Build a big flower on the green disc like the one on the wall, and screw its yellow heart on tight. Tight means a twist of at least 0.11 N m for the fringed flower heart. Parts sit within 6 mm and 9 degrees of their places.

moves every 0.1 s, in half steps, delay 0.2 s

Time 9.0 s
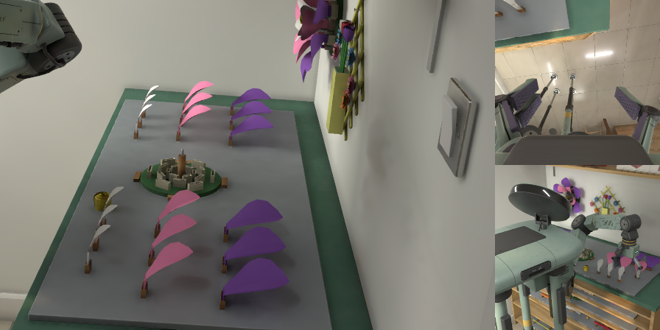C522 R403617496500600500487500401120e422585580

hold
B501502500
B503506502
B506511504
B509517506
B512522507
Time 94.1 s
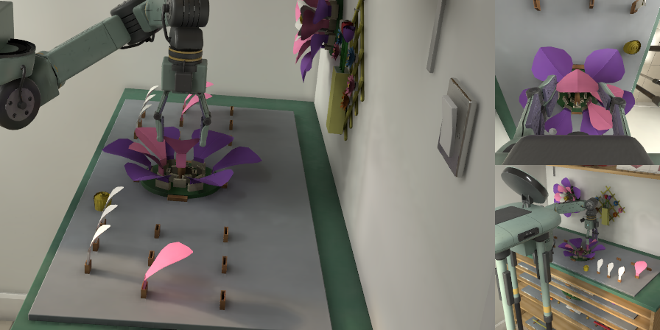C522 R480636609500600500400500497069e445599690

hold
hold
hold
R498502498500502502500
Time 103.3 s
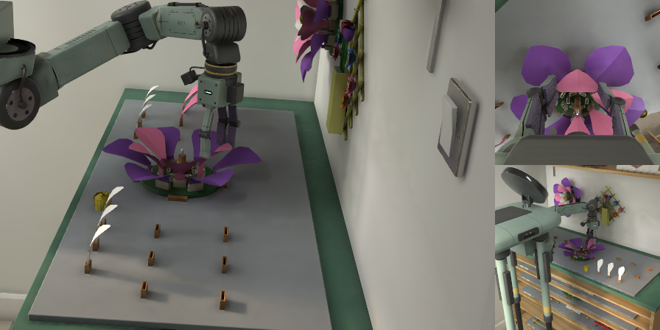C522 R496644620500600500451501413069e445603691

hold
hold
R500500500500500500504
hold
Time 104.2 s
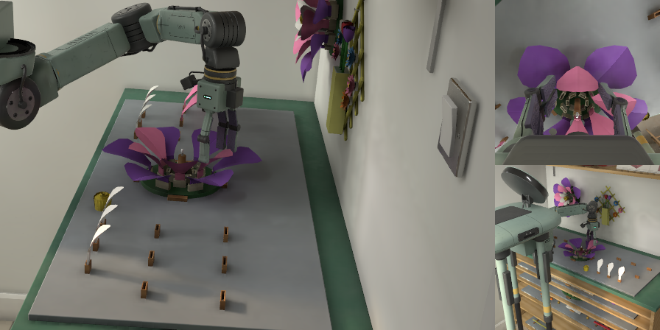C522 R496645620500600500451500413073e445604692

R498470520500498500500
R493478544500494500509e470490521
R489490570500488502500e451496537
R484498596500484502500e433498547
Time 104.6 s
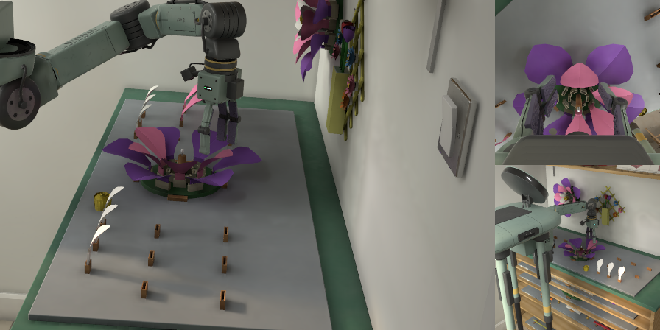C522 R496640623501600500452500412073e442601693

R482502616500482502500e413484548
R479502630502480502500e405486548
R479500632502480502500e415504542
R479502630502480504500e427514535
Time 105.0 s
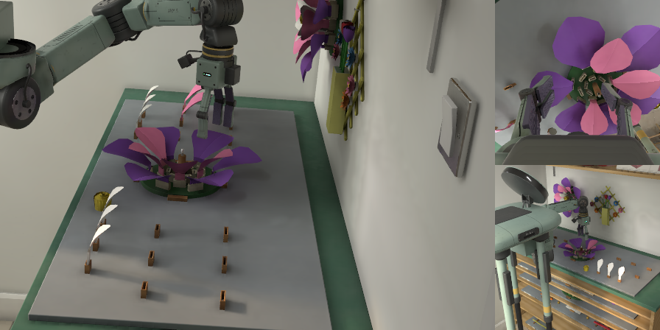C522 R493639641500600500461500408082e430600701

R479502634500478504500e427510529
R479504630500480504500e424484516
R479506630502480502500e432482511
R479506630502480502500e444496511
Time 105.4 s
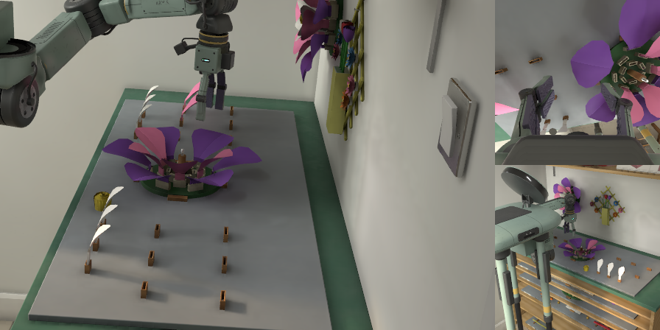C522 R489640668497600500476499403082e413602709

R479510630502480502500e458510511
R480510624502480502500e468512509
R482510608502482502500e478510506
R488508584502486502500e488508504
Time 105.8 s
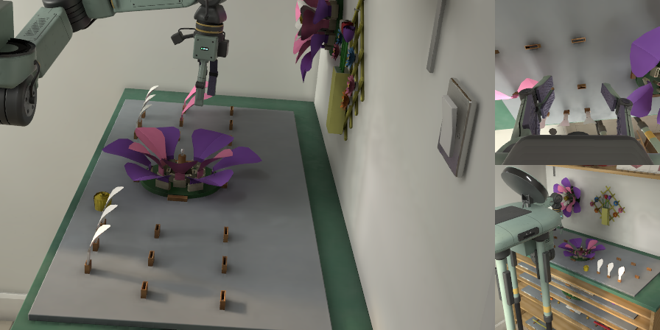C522 R484642699495600499492499400082e399602712

R493506556502492502500e494504502
R497502528502496500500
R498500510
hold
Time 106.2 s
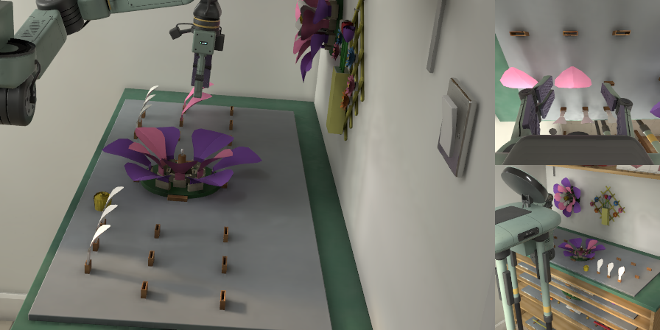C522 R481643715494600499501499400082e397603713

hold
R502514498
R500528496502500502500
R500532498
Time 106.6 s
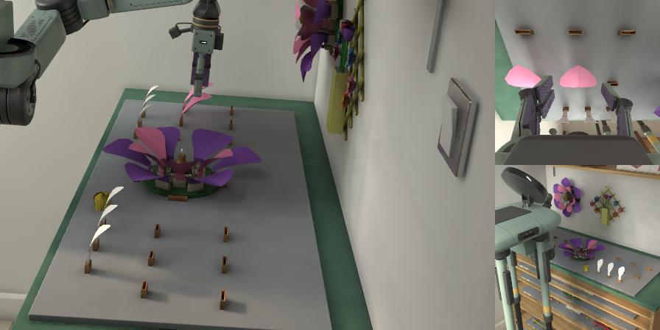C522 R481643716495600499501499400082e397603713

R500524498500502500487
R500512500
R500502500500500500500
hold
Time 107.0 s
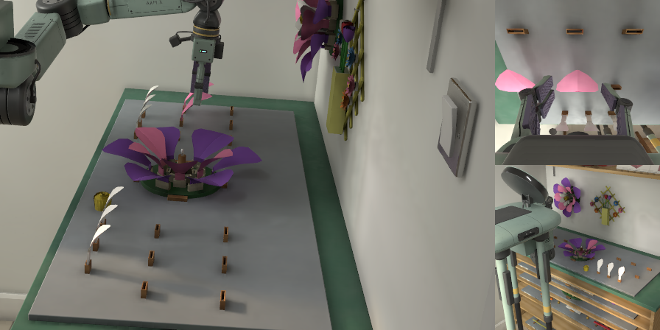C522 R481648716494600500501500400081e397606714

R500496500
R500494500
hold
R500498500
